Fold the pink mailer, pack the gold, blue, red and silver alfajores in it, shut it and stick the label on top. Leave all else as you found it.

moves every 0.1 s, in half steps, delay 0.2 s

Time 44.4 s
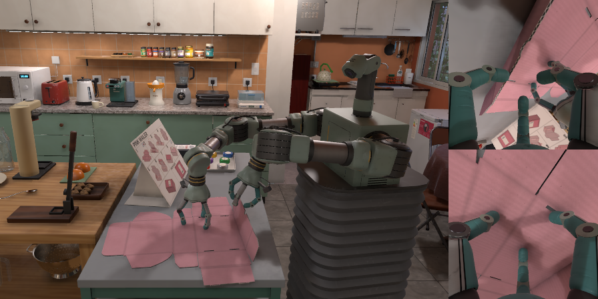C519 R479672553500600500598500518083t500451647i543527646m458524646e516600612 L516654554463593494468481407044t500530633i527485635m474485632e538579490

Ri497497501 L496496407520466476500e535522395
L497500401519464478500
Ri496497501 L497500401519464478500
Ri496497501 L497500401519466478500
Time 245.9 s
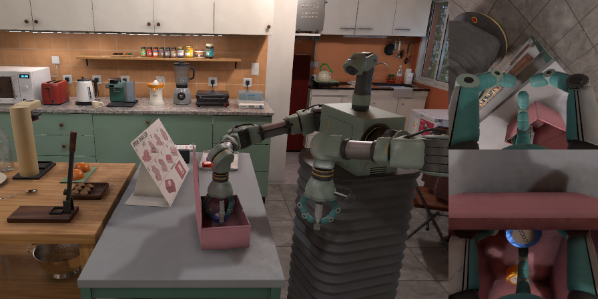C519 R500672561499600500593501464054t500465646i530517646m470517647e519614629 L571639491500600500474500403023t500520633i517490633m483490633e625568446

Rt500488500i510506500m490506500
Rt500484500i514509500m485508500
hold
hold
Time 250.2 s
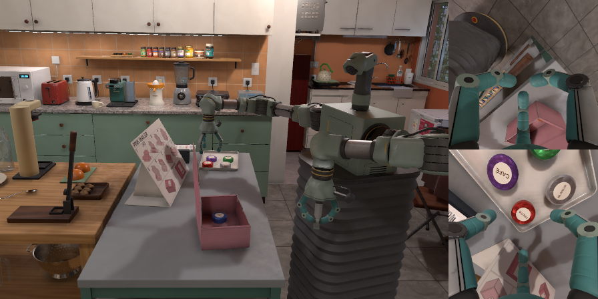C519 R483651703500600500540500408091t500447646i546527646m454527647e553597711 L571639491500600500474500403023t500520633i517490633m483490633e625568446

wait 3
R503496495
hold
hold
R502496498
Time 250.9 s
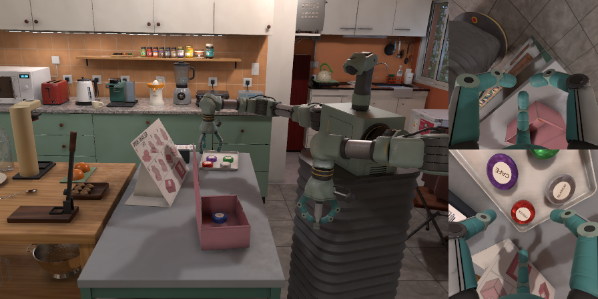C519 R483651702500600500540500408091t500447646i546527646m454527647e553597710 L571639491500600500474500403023t500520633i517490633m483490633e625568446

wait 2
R502520500t500509500i493495500m507496500
R502544502t500503500i497498500m503499500
R502562502t500508500i491494500m509495500
R502564500t500505500i496498500m504497500
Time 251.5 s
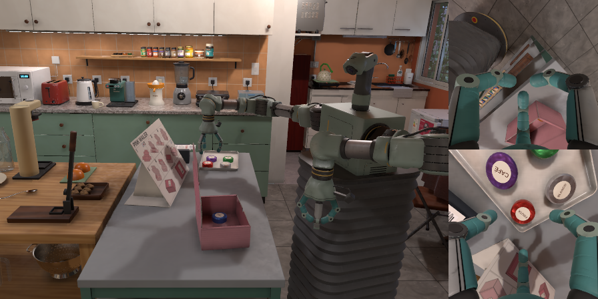C519 R483653702500600500540500408084t500450646i544525647m456525647e553597710 L571639491500600500474500403023t500520633i517490633m483490633e625568446

R502560498i496498500m504497500
R504554499t500501500
R504544499t500507499i490494498m510495498
R504534501t500502500i498499500m502499500
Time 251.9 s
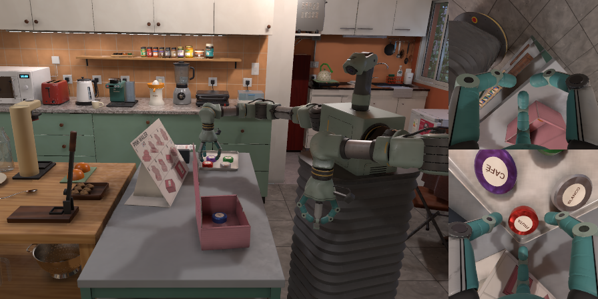C519 R482663702500600500540500408073t500456646i539522647m461522647e553601710 L571639491500600500474500403023t500520633i517490633m483490633e625568446

R502526498t500506499i493496499m507496499
R502520500t500499501i503502501m497502501
R502512498
hold
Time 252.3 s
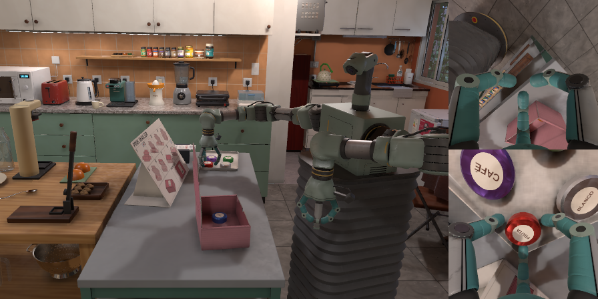C519 R483670702500600500540500408061t500461646i533519646m467519646e553603710 L571639491500600500474500403023t500520633i517490633m483490633e625568446

Rt500499500
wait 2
Rt500505500i496497500m504497500
hold
Rt500505500i496497500m504497500
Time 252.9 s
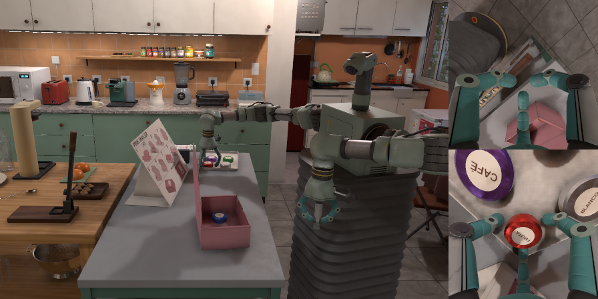C519 R483672702500600500540500408067t500459647i536521647m464521647e553604709 L571639491500600500474500403023t500520633i517490633m483490633e625568446

Rt500505500i495498500m505498500
Rt500505500i495498500m505498500
Rt500502500i495498500m501499500
Rt500503499i496497499m505497499
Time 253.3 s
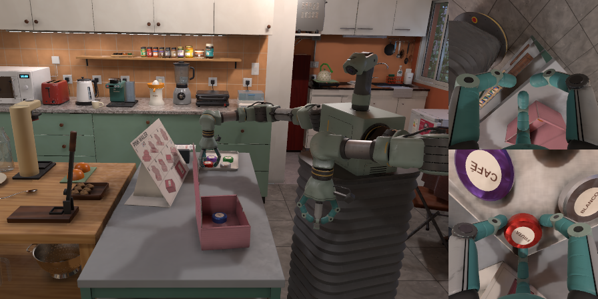C519 R483672702500600500540500408057t500464647i532518647m468518647e553604709 L571639491500600500474500403023t500520633i517490633m483490633e625568446

Rt500509497i488493496m512492496
Rt500515495i482489492m520489492
Rt500516495i481489492m521488492
Rm520489492
hold
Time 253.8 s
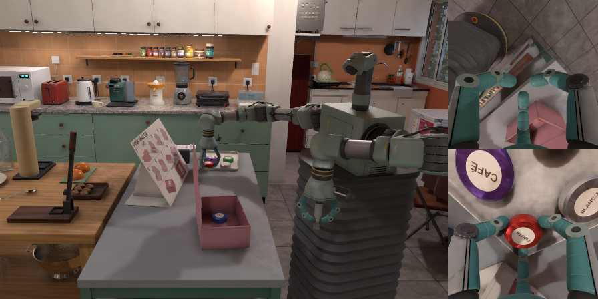C519 R483672702500600500540500408051t500467646i529516646m470517646e553604709 L571639491500600500474500403023t500520633i517490633m483490633e625568446

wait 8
R502494498
R502490498
R502478500
R504460501
R504454501
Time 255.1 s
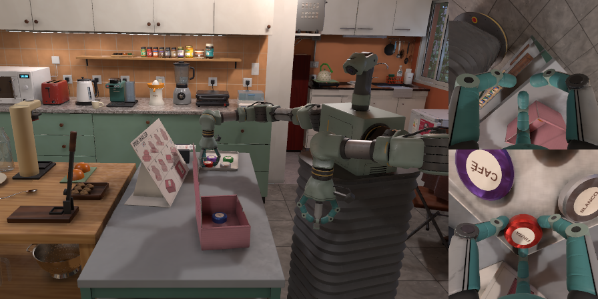C519 R483671702500600500540500408051t500467646i529516646m471517646e553604709 L571639491500600500474500403023t500520633i517490633m483490633e625568446

R504464499
hold
hold
hold
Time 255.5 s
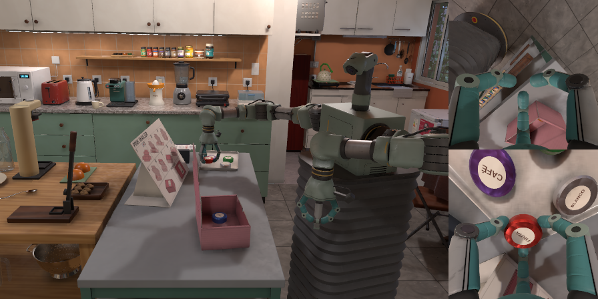C519 R483665703500600500540500408051t500467646i529516646m471517646e553602710 L571639491500600500474500403023t500520633i517490633m483490633e625568446

hold
R504466480
R509434459
R517406420
R525402387500498500500
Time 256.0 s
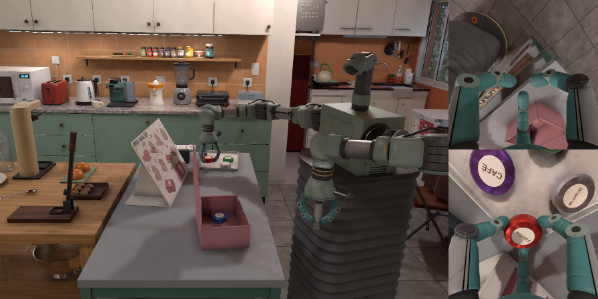C519 R483663701500600500540500408051t500467646i529516646m471517646e553601710 L571639491500600500474500403023t500520633i517490633m483490633e625568446

R529420357500494500500
R530446343500492498500
R532472333500492498500
R533488329500490498500t500515495m518488493
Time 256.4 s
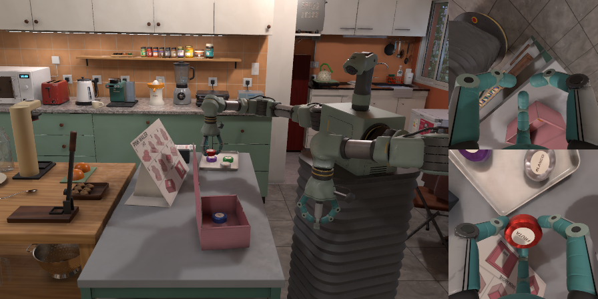C519 R486649683499600500542500409051t500467646i529516646m471517646e552597710 L571639491500600500474500403023t500520633i517490633m483490633e625568446

R535494328500490500500
R536496326498490500500
R538496326498490500500
R536498326498490500500
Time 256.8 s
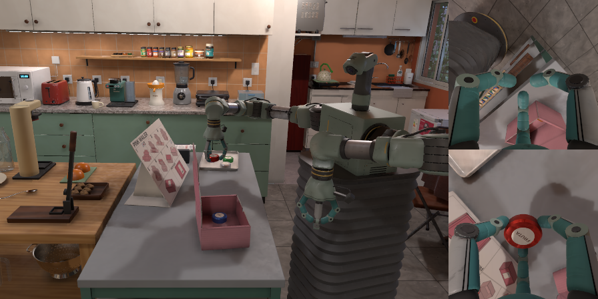C519 R491647654500600501547501412051t500467646i529516646m470517646e544598703 L571639491500600500474500403023t500520633i517490633m483490633e625568446

R535498328498490500500
R535498328498490500500
R535498328500490500500
R535496328500490500500
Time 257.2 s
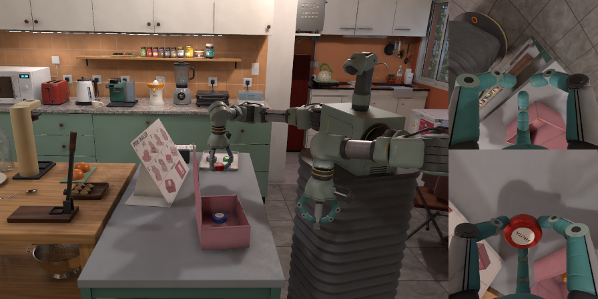C519 R497647625500600500552500414051t500467646i529516646m470516646e532601688 L571639491500600500474500403023t500520633i517490633m483490633e625568446

R535496328500490500500
R533496327498490500500
R533498327498490500500
R531498329498490500500e477486340
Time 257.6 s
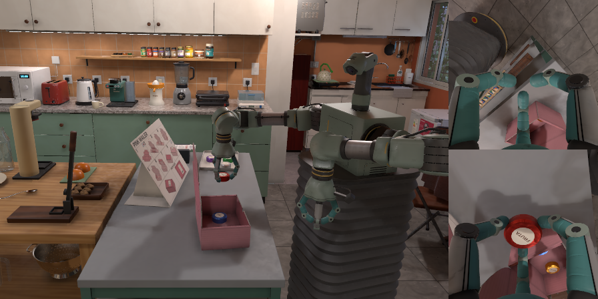C519 R502647599500600501556500417051t500467646i529516646m470516646e521603665 L571639491500600500474500403023t500520633i517490633m483490633e625568446

R519496338498490502500
R501498353500492502500
R477504368m519490493
R461510387
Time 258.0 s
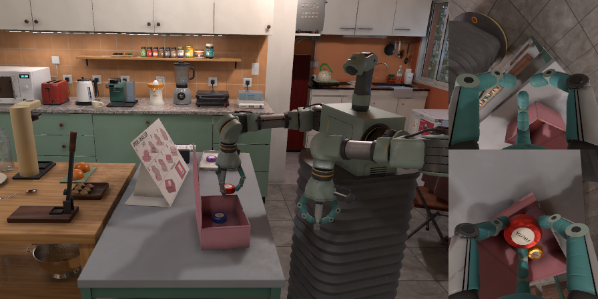C519 R507647567500600500561500421051t500467646i529516646m470516646e517601639 L571639491500600500474500403023t500520633i517490633m483490633e625568446

R465510425
R479506465
hold
hold
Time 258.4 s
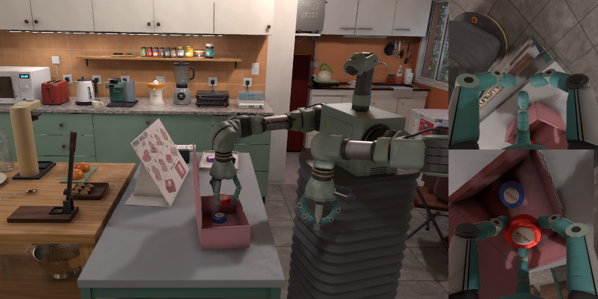C519 R502649549501600501562501422051t500467646i529516646m470517646e519599617 L571639490500600500474500403023t500520633i517490633m483490633e625568447

hold
hold
hold
hold
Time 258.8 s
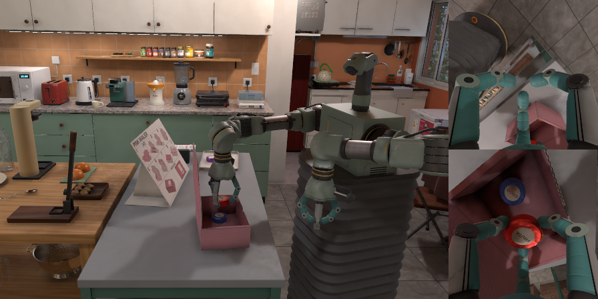C519 R501649549500600501562500422051t500467646i529516646m470517646e519599616 L571639491500600500474500403023t500520633i517490633m483490633e625568447

R501498504
R501498506
hold
hold
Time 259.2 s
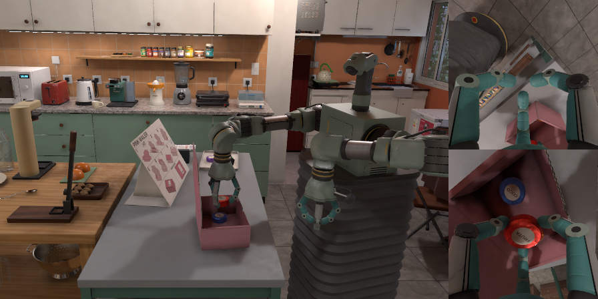C519 R501649549500600500562500422051t500467646i529516646m470517646e519599616 L571639491500600500474500403023t500520633i517490633m483490633e625568447

hold
hold
R470520498498500508500
R444548496497500514500
R444586496e510544484
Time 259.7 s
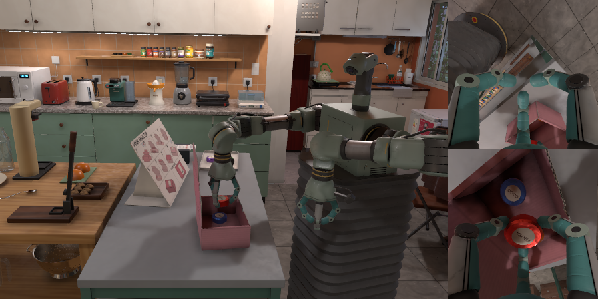C519 R501649549500600500562500422051t500467646i529516646m470517646e519599617 L571639491500600500474500403023t500520633i517490633m483490633e625568447

R467606499
R490598500
R500574502
R502544502
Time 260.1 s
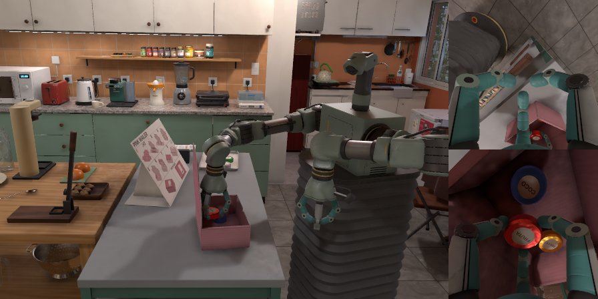C519 R492663548495600499562503422051t500467646i529516646m470517646e520605615 L571639491500600500474500403023t500520633i517490633m483490633e625568446

R503524503
R503510503500500502500
hold
hold
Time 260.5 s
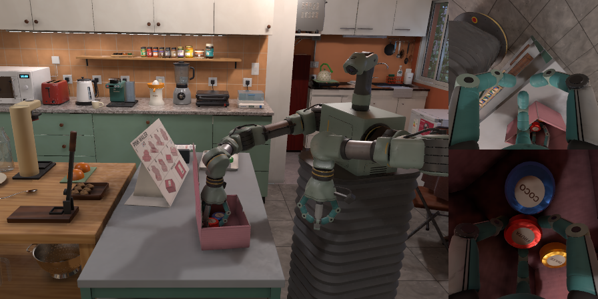C519 R492671548494600499562503422051t500467646i529516646m470517646e521611614 L571639491500600500474500403023t500520633i517490633m483490633e625568446

hold
hold
hold
R501496504
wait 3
R503496503t500511496i487492495m514491495
Rt500504499i495497499m505497499
Rt500499500i501500500m499500500
Rt500498500i502501500m498501500
Rt500497500i503502500m498502500
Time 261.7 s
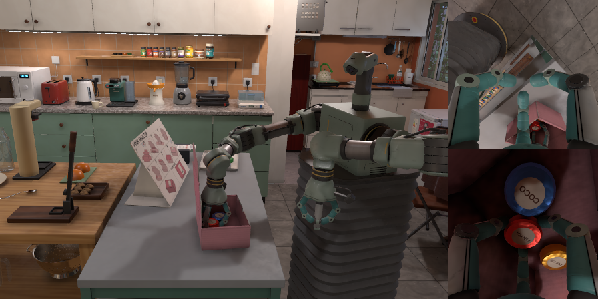C519 R493672548493600499562504422052t500466646i529516646m470517646e521612615 L571639491500600500474500403023t500520633i517490633m483490633e625568446

Rt500496500i503502500m497502500
Rt500488500i510506500m490506500
Rt500483500i514509500m486508500
hold
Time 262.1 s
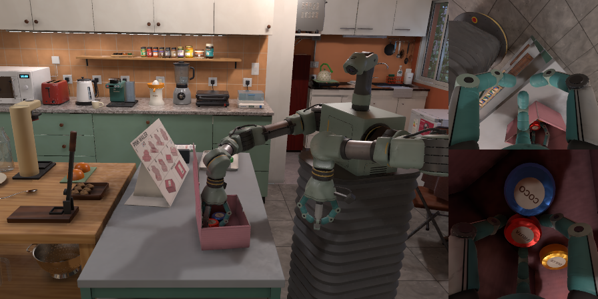C519 R493672548493600499562504422060t500462646i533518646m467519647e521612615 L571639491500600500474500403023t500520633i517490633m483490633e625568446

Ri508505500
hold
hold
Ri502501500
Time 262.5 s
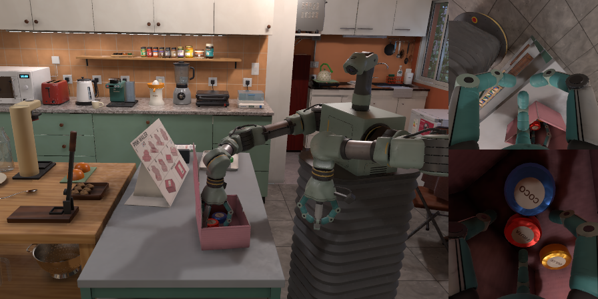C519 R493671548494600499562503422090t500446646i545526646m454527647e521612615 L571639491500600500474500403023t500520633i517490633m483490633e625568446

Ri503501500
R502494502
R502472502
R503446503
R509416504500500498500i499500500
R521400507499500496500
R544396516500500492500
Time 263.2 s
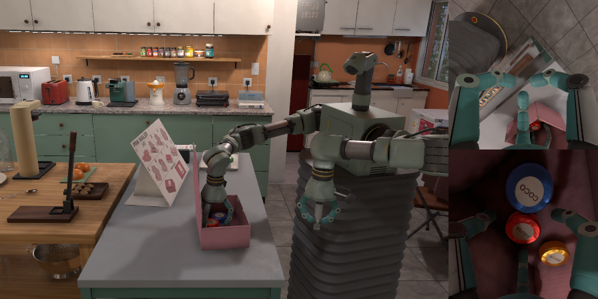C519 R493668548494600499562504422092t500446646i548527646m454527647e521609615 L571639491500600500474500403023t500520633i517490633m483490633e625568446

R565406532501500488500
R577430572502502490500
R577454615502506492500
R570476648501512496500
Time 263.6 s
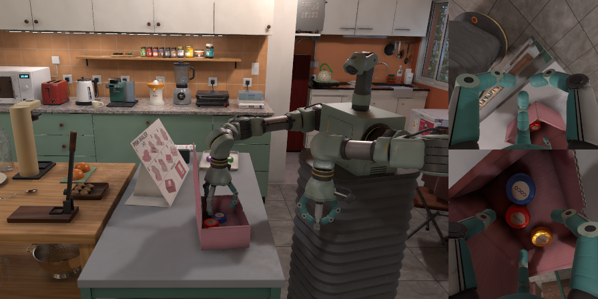C519 R498652550497600499562501422092t500446646i547527646m454527647e519600618 L571639491500600500474500403023t500520633i517490633m483490633e625568446

R562490665500520498500
R551498671500524498500
R536500674500526498500
R518500674500528498500
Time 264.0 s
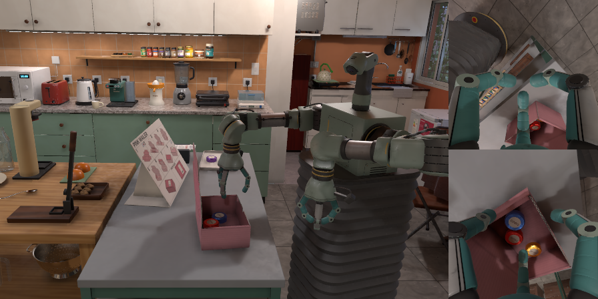C519 R510646570499600500558500418092t500446646i547527646m454527647e517599640 L571639491500600500474500403023t500520633i517490633m483490633e625568446

R503498675500528498500
R494500677502528498500
R490498678502528498500
R488498678502528498500
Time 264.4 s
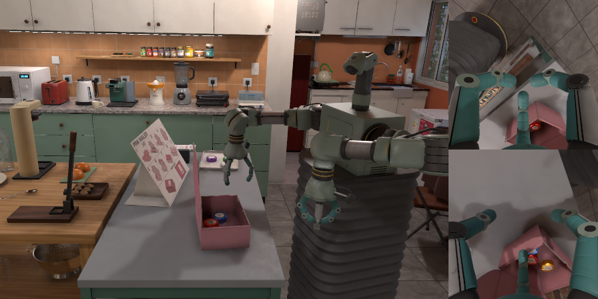C519 R514647599500600499544500410092t500446646i547527646m454527647e522600668 L571639491500600500474500403023t500520633i517490633m483490633e625568446

R489498676500526500500
R489498674500526500500
R489498674500526500500
R489498674502528500500
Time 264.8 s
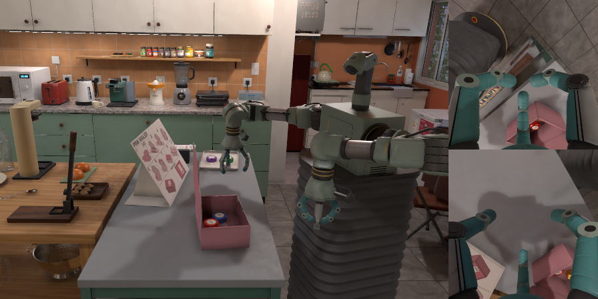C519 R511647628500600500529500404092t500446646i547527646m454527647e536599694 L571639491500600500474500403023t500520633i517490633m483490633e625568446

R489498674502528500500
R487498673502528500500
R487498671500526500500
R490500661500522500500
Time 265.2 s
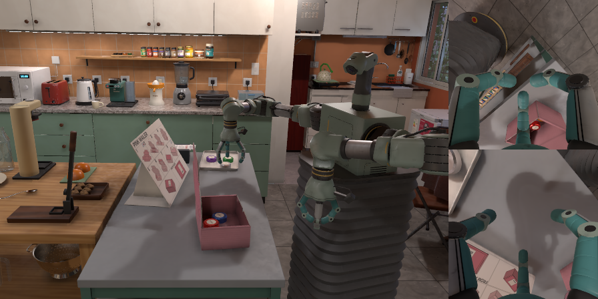C519 R509647657500600500514500401092t500446646i547527646m454527647e554596711 L571639491500600500474500403023t500520633i517490633m483490633e625568446

R490504649502518500500
R491516635502512500500
R493526619
R496524583
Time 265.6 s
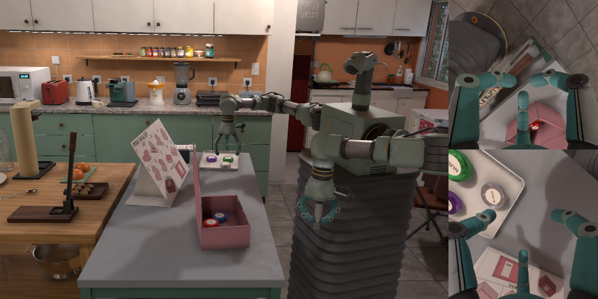C519 R507647685500600499501499400092t500446646i547527646m454527647e568594720 L571639491500600500474500403023t500520633i517490633m483490633e625568446

hold
R501502513
hold
hold
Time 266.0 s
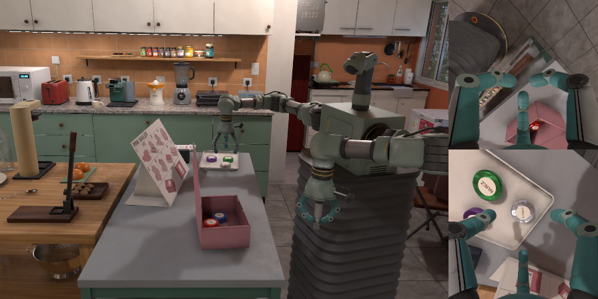C519 R505651701501600499498499400092t500446646i547527646m454527647e573593722 L571639491500600500474500403023t500520633i517490633m483490633e625568446

hold
hold
R503498497
hold
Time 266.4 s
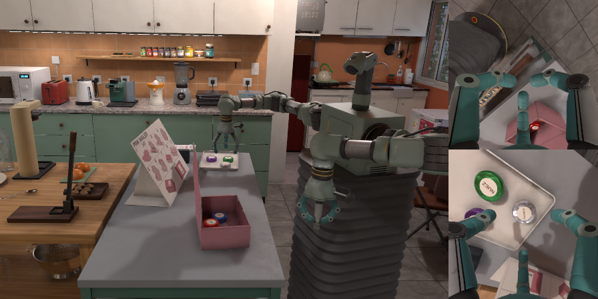C519 R505651701500600500498500400092t500446646i547527646m454527647e573593722 L571639491500600500474500403023t500520633i517490633m483490633e625568446

R503498495
hold
hold
R502496498
hold
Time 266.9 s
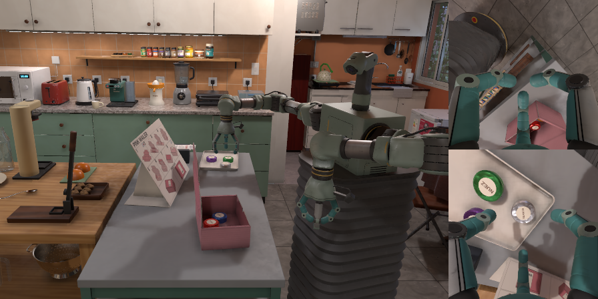C519 R505651701500600500498500400092t500446646i547527646m454527647e573593722 L571639491500600500474500403023t500520633i517490633m483490633e625568446

R502502500t500504500i496498500m504498500
R502528498t500510500i491495500
R502558498t500505500i495497500m504497500
R504578499t500505500i496497500m504497500
R502580500t500503500i497498500m504497500
R502568500m504498500
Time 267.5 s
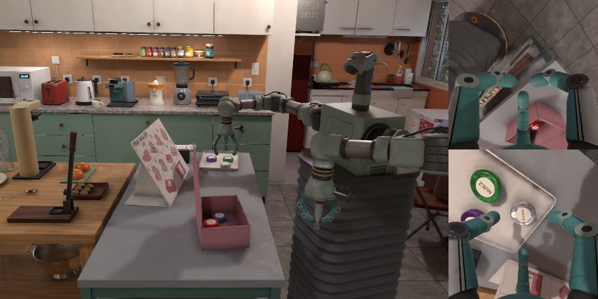C519 R505654701500600500498500400082t500452646i542524646m457525647e572593722 L571639491500600500474500403023t500520633i517490633m483490633e625568446

R502556498t500504500i495497500m505498500
R502538498t500501500i499499500m502499500
R504526499t500505499i494496499m507496499
Rt500499500i501501500m499500500
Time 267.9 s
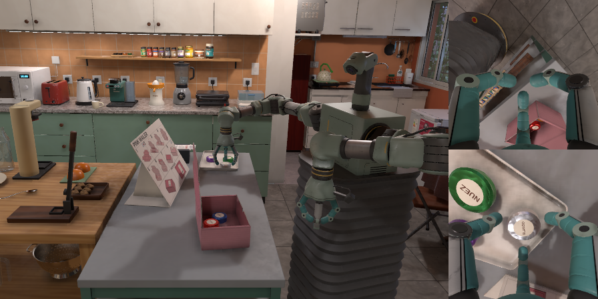C519 R505668701501600500498500400072t500456646i538522646m461522647e571596721 L571639491500600500474500403023t500520633i517490633m483490633e625568446

Ri501501500m499501500
hold
Rm499501500
hold
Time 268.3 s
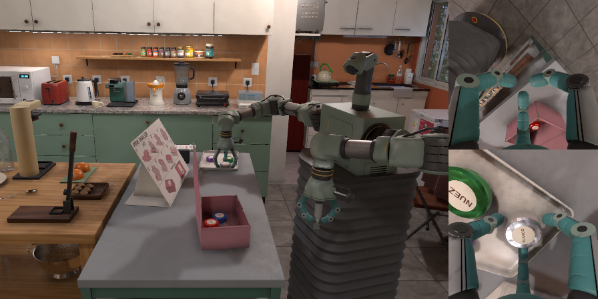C519 R505672701500600500498500400069t500457646i536521646m463521646e571596721 L571639491500600500474500403023t500520633i517490633m483490633e625568446

hold
Rt500505500i496498500m504497500
hold
Rt500505500i496498500
Rt500505500i496498500m504498500
Rt500505500i496498500m504498500
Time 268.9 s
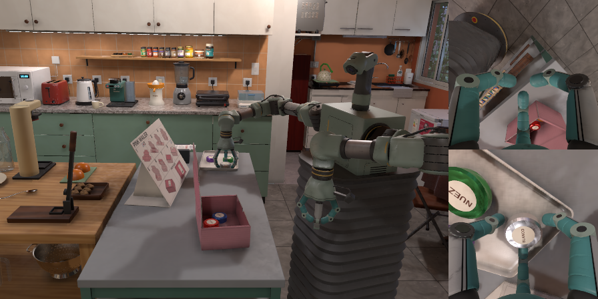C519 R505672701500600500498500400065t500460647i535520646m465520647e571596721 L571639491500600500474500403023t500520633i517490633m483490633e625568446

Rt500505500i496498500m504498500
Rt500505500i496498500m504498500
Rt500501500i500499500m501500500
Rt500506498i492495498m508495498
Rt500512496i485491495m516491495
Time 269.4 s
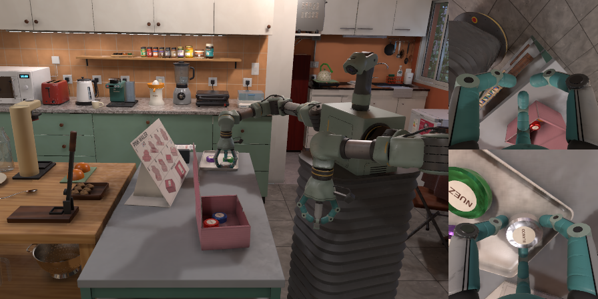C519 R505672701500600500498500400055t500466647i531518647m469518647e571596721 L571639491500600500474500403023t500520633i517490633m483490633e625568446

Rt500516494i480488492m520488492
Rt500515495
hold
Ri482490493
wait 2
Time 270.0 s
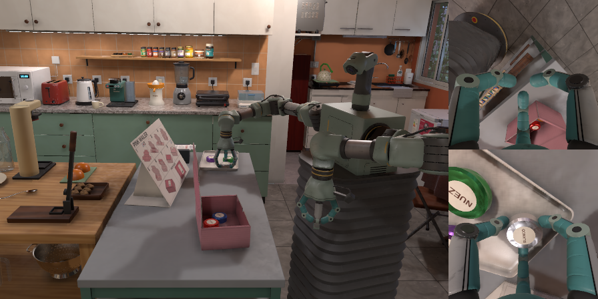C519 R505672701500600500498500400051t500467646i529517646m471517646e571596721 L571639491500600500474500403023t500520633i517490633m483490633e625568446

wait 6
R502494498
R502492498
R502478498
R502460500
R502454500
R502464498
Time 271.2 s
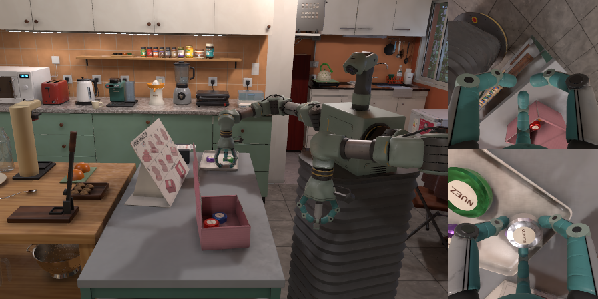C519 R505670701500600500498500400051t500467646i529517646m471517646e571596721 L571639491500600500474500403023t500520633i517490633m483490633e625568446

hold
hold
hold
R502498500
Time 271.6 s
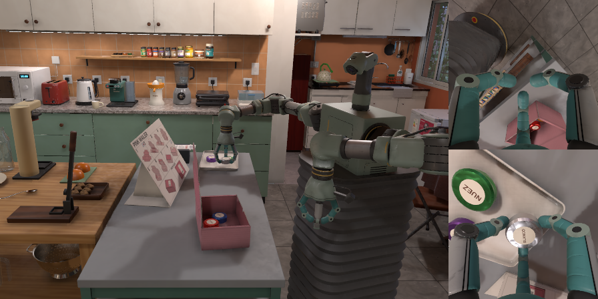C519 R505665701500600500498500400051t500467646i529517646m471517646e572595722 L571639491500600500474500403023t500520633i517490633m483490633e625568446

R502492498
R503468484
R504440464
R505416428500496502500
R507410393500488500500
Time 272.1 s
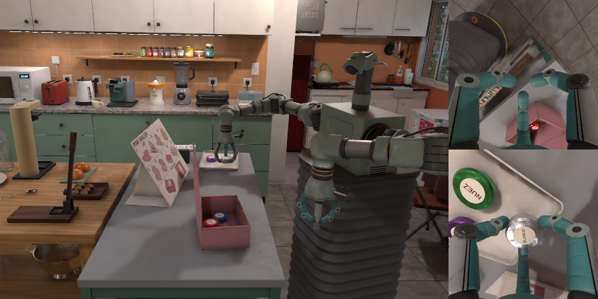C519 R505664700500600500498500400051t500467646i529517646m471517646e572595722 L571639491500600500474500403023t500520633i517490633m483490633e625568446

R508422367500474500500
R509440353500462500500
R510464342500450500500e416510453
R510482339500444500500
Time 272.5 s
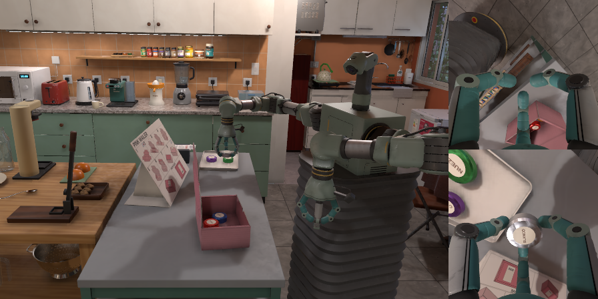C519 R506650682500600500507500400051t500467646i529517646m471517646e568595720 L571639491500600500474500403023t500520633i517490633m483490633e625568447

R511492337500440500500
R511496335500438500500
R511498335500438500500
R511498335500438500500
